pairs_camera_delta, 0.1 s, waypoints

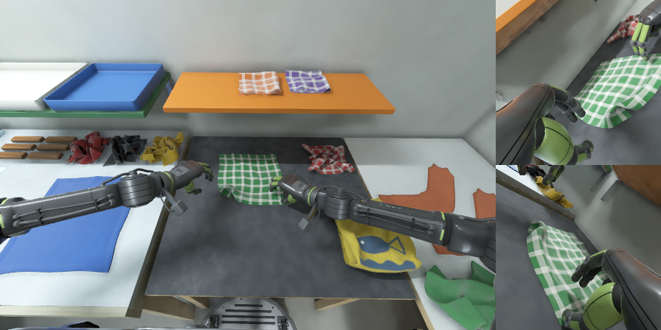R 109 105 683, -27 37 89, -63 -77 13, 40, tips 15 19 124, 24 74 125, 6 74 125, -10 40 66, -21 39 60. L -146 63 623, 17 43 89, -53 80 -28, 34, tips 15 -24 124, 24 -74 125, 6 -73 125, -10 -40 65, -21 -39 59. Base. Camera 610, 0 -66 -75

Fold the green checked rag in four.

R: position x=+0 y=+4 z=+2 rotation rx=-0.2 ry=+0.0 rz=+0.0 grip=+7 thumb thumb_x=-1 thumb_y=-6 thumb_z=+1 index index_x=+0 index_y=+0 index_z=+0 middle middle_x=+0 middle_y=+1 middle_z=+0 ring ring_x=+0 ring_y=+0 ring_z=+0 little little_x=+0 little_y=+0 little_z=-1 | L: position x=+35 y=+4 z=+17 rotation rx=-0.4 ry=-1.5 rz=-0.9 grip=+5 thumb thumb_x=+0 thumb_y=+5 thumb_z=+0 index index_x=+0 index_y=+0 index_z=+0 middle middle_x=+0 middle_y=-1 middle_z=+0 ring ring_x=+0 ring_y=+0 ring_z=+2 little little_x=+0 little_y=+0 little_z=+0 | base forward=+0 left=+0 turn_left=+0.0
